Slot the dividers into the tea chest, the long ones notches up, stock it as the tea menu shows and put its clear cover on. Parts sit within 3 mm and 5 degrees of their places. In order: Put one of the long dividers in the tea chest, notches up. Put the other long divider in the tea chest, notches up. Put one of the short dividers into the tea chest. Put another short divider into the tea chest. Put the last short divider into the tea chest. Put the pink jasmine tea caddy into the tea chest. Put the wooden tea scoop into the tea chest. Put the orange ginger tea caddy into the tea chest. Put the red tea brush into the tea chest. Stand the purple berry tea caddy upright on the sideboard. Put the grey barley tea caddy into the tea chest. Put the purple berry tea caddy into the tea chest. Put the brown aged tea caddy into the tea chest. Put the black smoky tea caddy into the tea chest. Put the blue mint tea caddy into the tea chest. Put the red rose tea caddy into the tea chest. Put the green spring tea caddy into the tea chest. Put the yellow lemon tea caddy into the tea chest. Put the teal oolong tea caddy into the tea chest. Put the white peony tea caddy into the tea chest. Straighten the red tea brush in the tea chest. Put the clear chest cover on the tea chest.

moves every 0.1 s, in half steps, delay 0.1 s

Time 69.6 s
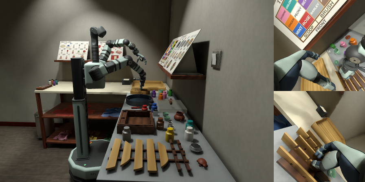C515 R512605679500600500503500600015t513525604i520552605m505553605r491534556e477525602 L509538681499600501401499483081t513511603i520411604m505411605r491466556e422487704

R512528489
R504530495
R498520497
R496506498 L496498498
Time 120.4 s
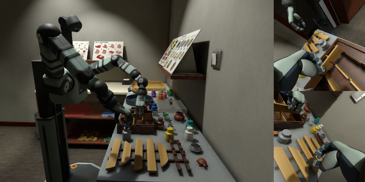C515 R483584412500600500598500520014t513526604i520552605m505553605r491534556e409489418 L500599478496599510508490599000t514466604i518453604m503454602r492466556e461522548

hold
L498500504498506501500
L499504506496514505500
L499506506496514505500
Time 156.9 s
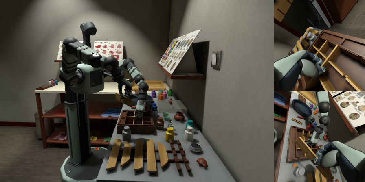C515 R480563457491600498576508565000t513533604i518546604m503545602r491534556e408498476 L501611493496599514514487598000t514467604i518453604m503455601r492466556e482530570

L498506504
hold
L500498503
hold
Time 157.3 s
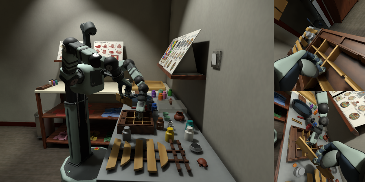C515 R480563457491600498576508565000t513533604i518546604m503545602r491534556e408498476 L501613493496599514514487598000t514467604i518453604m503455601r492466556e482531570

hold
L498500504t500494498i500503499m500502499
R499500506 Lt499500500i500501500m500501500
R502504513500494500500 Lt500501500i500499500m500499500
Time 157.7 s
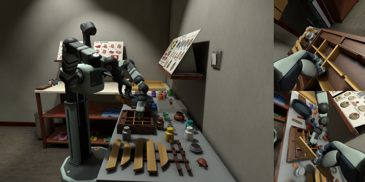C515 R480563457491600498576508565000t513533604i518546604m503545602r491534556e408498476 L501613493496599514514487598001t514467604i519453604m503455601r492466556e482531570

R509512526500488500500 L500496503
R518526544500478500500 L499476506t500501500i500499500m500498500
R525536564500470500500 L502454513498498501500i500498500
R528540571500466500500 L514440539497492500500t500505500i500494500m500495501
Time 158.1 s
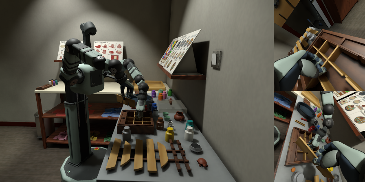C515 R483568465492600497565508576000t513533604i518546604m503545602r491534556e414500477 L501608493496599514514487598005t514469604i519451604m503453601r492466556e482527572

R531542574500464500500 L526440568496486501500t499510500i500489500m500489502
R529544573499464498500 L537460590496482501500t499513500i501487501m501485503
R529544573499464498500 L543482601494480499500t499514500i501487501m501484502
R529542573500464500500 L543494605494480499500t500513500i501489500m501485501e530474590
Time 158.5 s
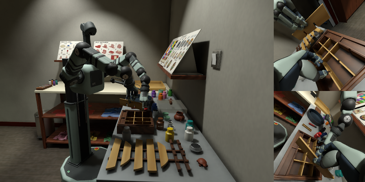C515 R491578480493600494542509590000t513533604i518546604m503545602r491534556e425505481 L509600511495599510501490600032t513482604i519437605m504437604r492466556e487515588

R528544571500464500500 L543498605494480499500t500509500m501491501e525482591
R530544570499464498500 L543500605494478499500i500497500m501497501e519488588
R528544571500464500500 L543498605496478498500e512490586
R527544570500464500500 L543498605496478498500
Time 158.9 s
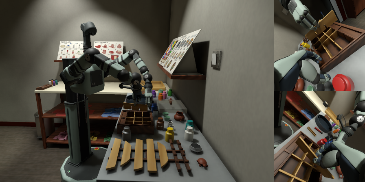C515 R498588495494599492516509598000t513533604i518546604m503545602r491534556e436514486 L519600533495600505485495599048t513491604i520430605m505429606r492466556e490511608

R525544564500466497500 L543500605496478498500m500501500
R517538547500476497500 L542500603496480498500
R509530528500486500500 L542498603496480498500
R501516512 L541498602496478498500
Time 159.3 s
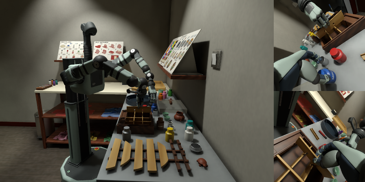C515 R502596505496599491497509600000t513533604i518546604m503545602r491534556e444523491 L528600555496600500470499595048t513491604i520431605m505430606r492466556e490510627

L541498602496478498500
L541498602495478496500
R497498500 L542500603496478495500
L542500603498478497500e485520566
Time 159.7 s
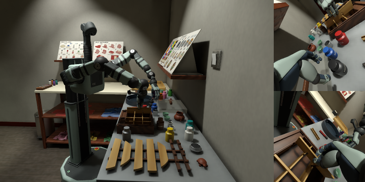C515 R503597505496599491497509600000t513533604i518546604m503545602r491534556e444523491 L538600577499600496454503589048t513491604i520431605m505430606r492466556e486512643

L541498602498478497500
L541498602496478495500
L541498602496480495500
L541498602496480495500
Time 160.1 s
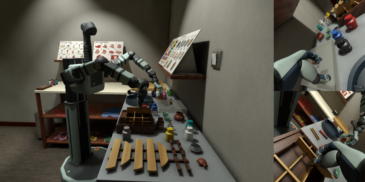C515 R503597506496599491497509600000t513533604i518546604m503545602r491534556e444523491 L548600600502600493441507580048t513491604i520431605m505430606r492466556e482516657

L541498602496478495500
L541498602498478497500
L541498602499478496500
L541498602498478494500
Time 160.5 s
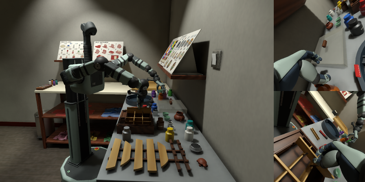C515 R503597506496599491497509600000t513533604i518546604m503545602r491534556e444523491 L557600622506599492429511569048t513491604i520431605m505430606r492466556e478521664

L540498600498478494500
L540498600498478494500
L539498596498478497500e504534512
L531498574498484497500
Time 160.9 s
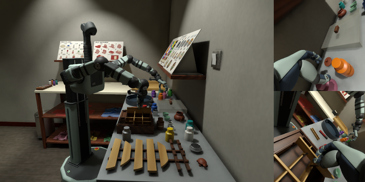C515 R503597505496599491497509600000t513533604i518546604m503545602r491534556e444523491 L567600643511599491419515557048t513491604i520431605m505430606r492466556e477527669

L518498551500490497500
L505496524500494497500
L499496506
hold
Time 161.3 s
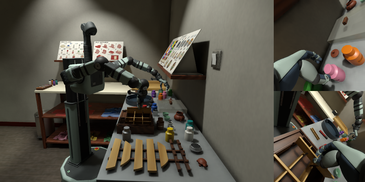C515 R503597505496599491497509600000t513533604i518546604m503545602r491534556e444523491 L570600650513599491416516552048t513491604i520431605m505430606r492466556e477529669

hold
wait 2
R496498498 L495496496
R495498496 L494496495
hold
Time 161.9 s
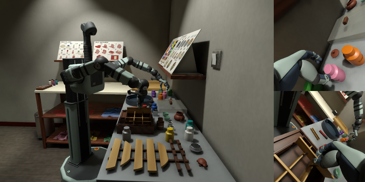C515 R503597505496599491497509600000t513533604i518546604m503545602r491534556e444523491 L570600650513599491416516552048t513491604i520431605m505430606r492466556e477529669

hold
hold
R496500501497500500500
R496502501491498502500
R494504502488496501500
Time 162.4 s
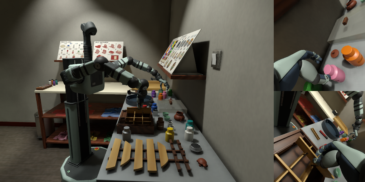C515 R502597505496599489497511599000t513533604i518546604m503545602r491534556e444523493 L570600650513599491416516552048t513491604i520431605m505430606r492466556e477529669

R496504501
R496506501497500500500
R496508498
R497510500
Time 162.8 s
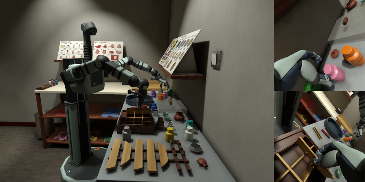C515 R502599505496599484495516599000t513533604i518546604m503545602r491534556e445522495 L570600650513599491416516552048t513491604i520431605m505430606r492466556e477529669

R497510500
R496510501
R496510501
R496510501
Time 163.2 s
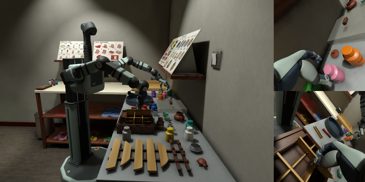C515 R502601505496599484496516599000t513533604i518546604m503545602r491534556e446523495 L570600650513599491416516552048t513491604i520431605m505430606r492466556e477529669

R497510500
R497510500
R496510498
R496510498
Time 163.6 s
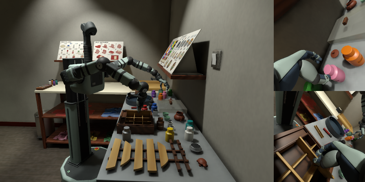C515 R502603505496599484495516599000t513533604i518546604m503545602r491534556e446525495 L570600650513599491416516552048t513491604i520431605m505430606r492466556e477529669

R497510500
R497510500
R497510500
R496510501
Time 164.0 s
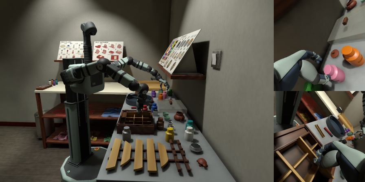C515 R502606505496599484495516599000t513533604i518546604m503545602r491534556e447526495 L570600650513599491416516552048t513491604i520431605m505430606r492466556e477529669

R494510499
R496510498
R497510500
R497510500
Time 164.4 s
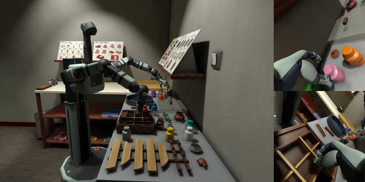C515 R502608505495599484495516599000t513533604i518546604m503545602r491534556e447528495 L570600650513599491416516552048t513491604i520431605m505430606r492466556e477529669

R497506500
R497502500
hold
hold
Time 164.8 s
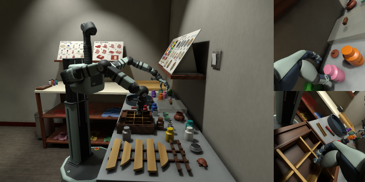C515 R502610505496599484495516599000t513533604i518546604m503545602r491534556e447528495 L570600650513599491416516552048t513491604i520431605m505430606r492466556e477529669

R497502500t500507498i500497499m500497499 L496510498t500497500i500503500m500503500
Rt500501500i500499500m500499500 L496524498502500499500t500495500i500505500m500505500
Rt500499500i500501500m500501500 L496532498t500495500i500505500m500505500
R497496500 L499528498t500495500i500505500m500506500
